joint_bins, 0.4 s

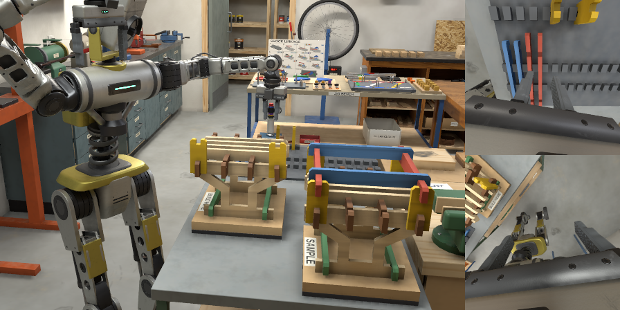R joints 152 44 -103 97 140 -114 60, 300 -200 491, 0 0 -100, 0 -100 0, 110. L joints 98 117 -91 94 87 -96 87, 187 628 171, 0 -1 -100, 94 35 0, 33. Torso joints 472. Base. Camera 1329 -901 661, -62 71 -32, 75 66 1

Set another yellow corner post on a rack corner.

127 129 128 131 127 130 129 255 133 111 114 47 123 142 99 76 131 128 128 128
